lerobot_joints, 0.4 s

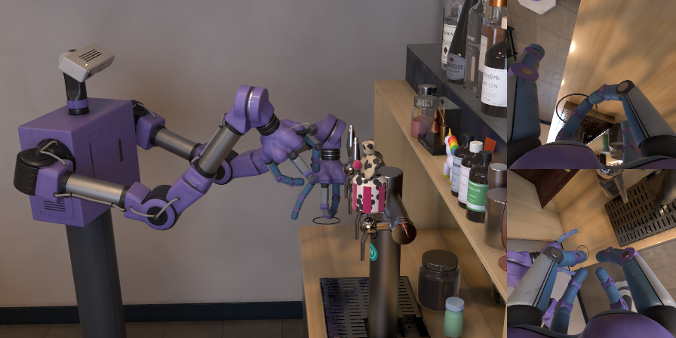R joints 71 -10 73 82 -150 -134, 764 -57 351, 39 43 -81, -67 -47 -57, 32, tips 0 -26 178, 25 0 179, 0 26 179, -26 0 178. L joints 65 -4 53 73 -150 -21, 772 156 127, 6 -22 -97, 4 98 -21, 0, tips 0 8 163, 116 0 177, 0 -9 163, -116 0 177. Camera 1259 -1670 1012, -35 87 -36, 93 36 -4
{"right_j1.pos": 70.8, "right_j2.pos": -9.5, "right_j3.pos": 72.7, "right_j4.pos": 82.5, "right_j5.pos": -150.3, "right_j6.pos": -134.0, "right_grip.pos": 16, "right_thumb_x.pos": 0.0, "right_thumb_y.pos": -25.7, "right_thumb_z.pos": 178.5, "right_index_x.pos": 25.4, "right_index_y.pos": 0.0, "right_index_z.pos": 178.5, "right_middle_x.pos": 0.0, "right_middle_y.pos": 25.5, "right_middle_z.pos": 178.5, "right_ring_x.pos": -25.6, "right_ring_y.pos": 0.0, "right_ring_z.pos": 178.5, "left_j1.pos": 64.8, "left_j2.pos": -4.0, "left_j3.pos": 53.4, "left_j4.pos": 73.2, "left_j5.pos": -150.0, "left_j6.pos": -21.3, "left_grip.pos": 0, "left_thumb_x.pos": 0.0, "left_thumb_y.pos": 7.7, "left_thumb_z.pos": 162.6, "left_index_x.pos": 115.8, "left_index_y.pos": 0.0, "left_index_z.pos": 177.3, "left_middle_x.pos": 0.1, "left_middle_y.pos": -8.7, "left_middle_z.pos": 162.9, "left_ring_x.pos": -115.9, "left_ring_y.pos": 0.0, "left_ring_z.pos": 177.2}

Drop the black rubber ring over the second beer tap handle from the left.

{"right_j1.pos": 70.8, "right_j2.pos": -9.5, "right_j3.pos": 72.7, "right_j4.pos": 82.5, "right_j5.pos": -150.2, "right_j6.pos": -134.0, "right_grip.pos": 16, "right_thumb_x.pos": 0.0, "right_thumb_y.pos": -25.8, "right_thumb_z.pos": 178.5, "right_index_x.pos": 25.7, "right_index_y.pos": 0.0, "right_index_z.pos": 178.7, "right_middle_x.pos": 0.0, "right_middle_y.pos": 25.8, "right_middle_z.pos": 178.7, "right_ring_x.pos": -25.9, "right_ring_y.pos": 0.0, "right_ring_z.pos": 178.6, "left_j1.pos": 70.3, "left_j2.pos": -4.6, "left_j3.pos": 50.0, "left_j4.pos": 79.7, "left_j5.pos": -140.9, "left_j6.pos": -23.5, "left_grip.pos": 0, "left_thumb_x.pos": 0.0, "left_thumb_y.pos": 4.3, "left_thumb_z.pos": 160.2, "left_index_x.pos": 115.7, "left_index_y.pos": 0.0, "left_index_z.pos": 177.4, "left_middle_x.pos": 0.1, "left_middle_y.pos": -2.5, "left_middle_z.pos": 158.4, "left_ring_x.pos": -115.6, "left_ring_y.pos": 0.0, "left_ring_z.pos": 177.4}
